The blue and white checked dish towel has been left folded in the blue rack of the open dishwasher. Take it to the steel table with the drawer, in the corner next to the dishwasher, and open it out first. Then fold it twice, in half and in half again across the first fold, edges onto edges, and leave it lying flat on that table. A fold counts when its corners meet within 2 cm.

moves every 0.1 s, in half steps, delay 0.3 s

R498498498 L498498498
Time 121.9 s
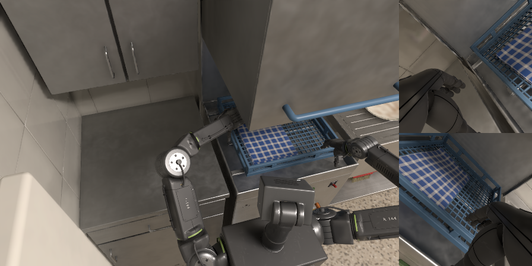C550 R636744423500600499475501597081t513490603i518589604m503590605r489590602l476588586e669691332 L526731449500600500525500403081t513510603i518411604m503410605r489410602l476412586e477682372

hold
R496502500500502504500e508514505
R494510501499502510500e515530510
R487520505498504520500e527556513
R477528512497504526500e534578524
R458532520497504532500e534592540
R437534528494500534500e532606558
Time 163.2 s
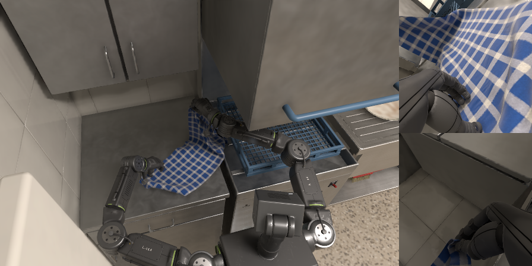C550 R490721475445558561461418542000t512534604i518543606m504542605r489538602l477539592e594728414 L447777425492599510423500436033t512484605i517437605m503439605r489438602l477437592e425736333

Lt500495500i500506500m500505500r500506500l500505500
Lt500495500i500506500m500505500r500506500l500505500
Lt500495500i500506500m500505500r500506500l500505500
Lt500495500i500506500m500505500r500506499l500505500
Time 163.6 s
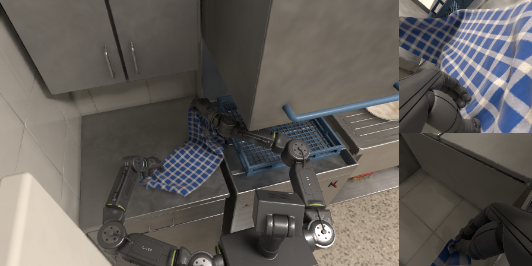C550 R490721475445558561461418542000t512534604i518543606m504542605r489538602l477539592e594728414 L447777425492599510423500436024t512480605i517442606m503444605r489446603l477442592e425736333

Lt500495500i500507500m500505500r500506499l500505500
Lt500494500i500507500m500506500r500506500l500505500
Lt500494500i500507500m500506500r500505500l500505500
Lt500493500i500508499m500506500r500506500l501505500
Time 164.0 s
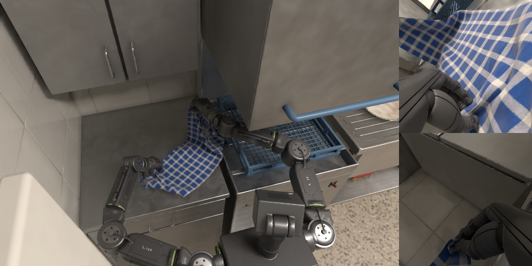C550 R490721475445558561461418542000t512534604i518543606m504542605r489538602l477539592e594728414 L447777425492599510423500436014t512475605i517448606m503450606r489452603l476448592e425736333

Lt500493499i500509498m500507499r500505500l501505500
Lt500494499m500507499l500505500
Lt502480493i499512496m501506497l500505500
Lt504465482i498519491m501510494
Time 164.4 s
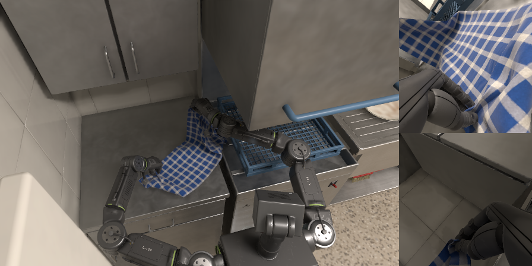C550 R490721475445558561461418542000t512534604i518543606m504542605r489538602l477539592e594728414 L447777425492599510423500436005t513472606i517454607m503455606r489458602l476454592e425736334

Lt507454470i497526485m501513491
hold
L502498500t507456471
L502492500
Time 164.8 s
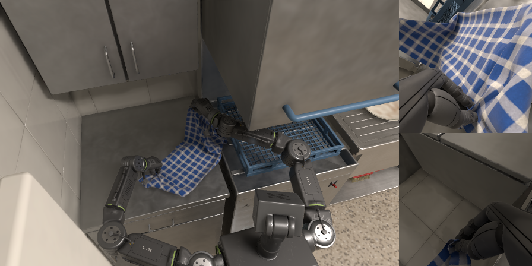C550 R490721475445558561461418542000t512534604i518543606m504542605r489538602l477539592e594728414 L446777425491599510423500436000t513470605i518457606m504458606r489461603l476460592e425736333

L500476500
L498456502
L496440504
L491434505500498500500
L485432508500496500500
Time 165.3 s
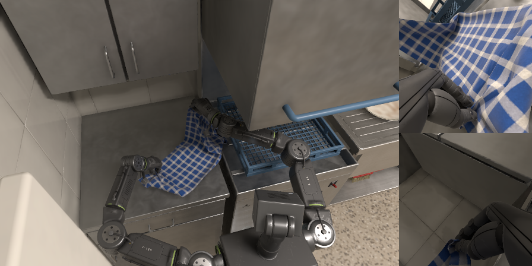C550 R490721475445558561461418542000t512534604i518543606m504542605r489538602l477539592e594728414 L446776425492599510423500436000t513469605i518457606m504457606r489461603l477460592e425736334

L478434514500492502500
L472436515500490502500
L472440517502490500500
L474450515502492500500e514474524
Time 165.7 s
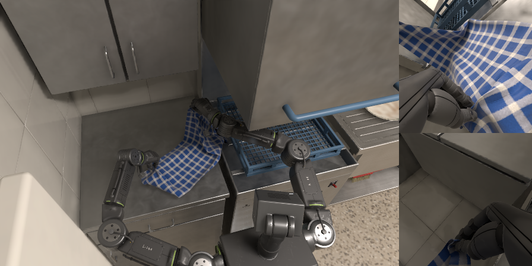C550 R490721475445558561461418542000t512534604i518543606m504542605r489538602l477539592e594728414 L444765426492599510424500436000t513469605i518457606m504457606r489461603l477460592e426733335

L481464512500494500500
L489476507500496502500
hold
hold
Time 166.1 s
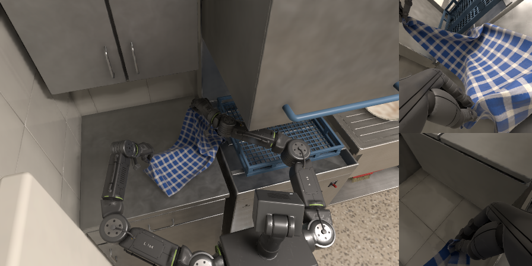C550 R490721475445558561461418542000t512534604i518543606m504542605r489538602l477539592e594728414 L439754430491599510427500431000t513469605i518457606m504457606r489460603l477460592e429728340

hold
L502498498
hold
hold
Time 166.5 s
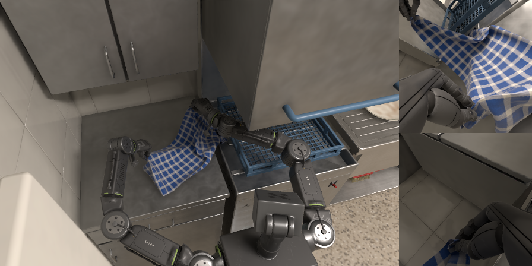C550 R490721475445558561461418542000t512534604i518543606m504542605r489538602l477539592e594728414 L438752430490599510428500430000t513469605i518457606m504457606r489460603l477460592e429727340

hold
hold
hold
hold
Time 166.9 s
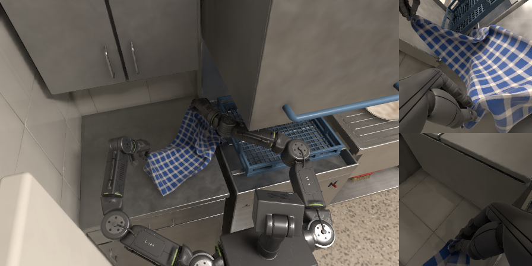C550 R490721475445558561461418542000t512534604i518543606m504542605r489538602l477539592e594728414 L437752430490599510428500430000t513469605i518457606m504457606r489460603l477460592e429727340

R498494498502498502500 L507500491500494500500
R492488499 L512502479500488498500
R482480498504500504500 L520504462498478496500
R474472497504500504500e465488492 L528506447498468496500
R468466497505500507500 L535510435496462496500
R464460496505500507500 L540514430496458496500
R463458492507498509500 L545518432496458496500
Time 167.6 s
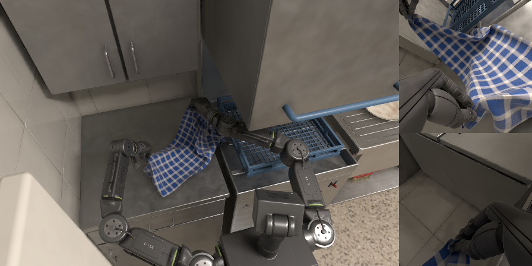C550 R488719476444557561461418541000t512534604i518543606m504542605r489538602l477539592e592727414 L439753428491599509433500426000t513469605i518457606m504457606r489460603l477460592e428728336

R463456486509498509500 L547524435498458496500
R466454480511496511500 L551530437498460496500
R468452477513496511500 L550534443500462498500
R470456475513496511500 L545538456498466498500
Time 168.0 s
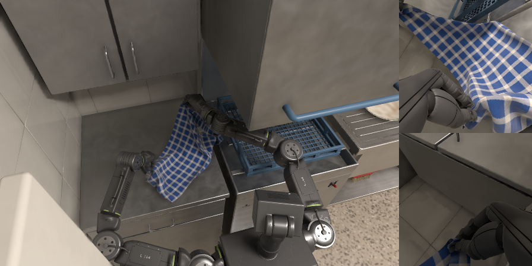C550 R482713475442553562464415539000t512534604i518543606m504542605r489538602l477539592e585725412 L445756416491599505453500412000t513469605i518457606m504457606r489460603l477460592e424731324

R474458475511496511500 L535542476498472498500
R481462474511496511500 L524546501498480498500
R485466472509496509500 L516550520500486500500
R489468473509496509500 L511550529500490500500e503494530
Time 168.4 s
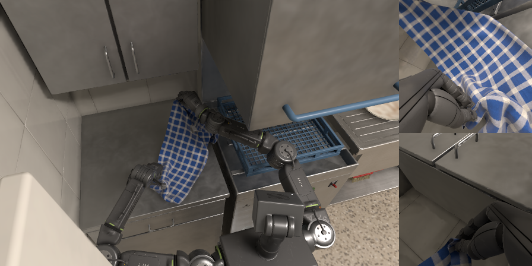C550 R475704471437544564469410531000t512534604i518543606m504542605r489538602l477539592e577726410 L454763406491600503477501403000t513469605i518457606m504457606r489460603l477460592e423735315

R493472475507496507500 L507548529500492500500e503492528
R494478479505496507500 L506536523
R495484485 L505526515500496500500
R499490492 L503514508
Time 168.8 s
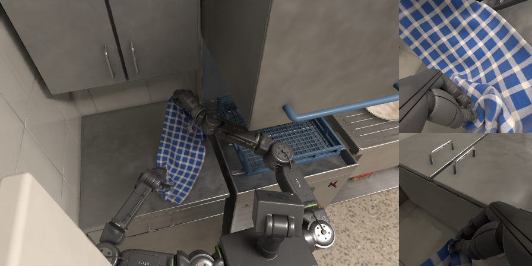C550 R472699468434538565473407526000t512534604i518543606m504542605r489538602l477539592e575726410 L456770408492600501485500401000t513469605i518457606m504457606r489460603l477460592e423735318

R502494496502500502500
hold
hold
hold
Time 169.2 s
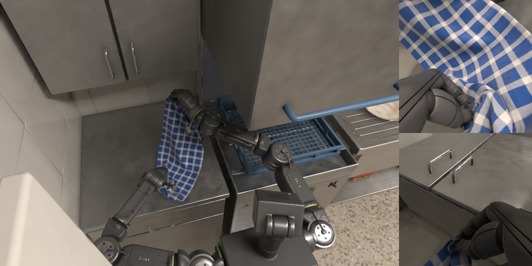C550 R470696465432534564475406524000t512534604i518543606m504542605r489538602l477539592e574726409 L457775412492600501487500401000t513469605i518457606m504457606r489460603l477460592e423734321

hold
hold
hold
hold
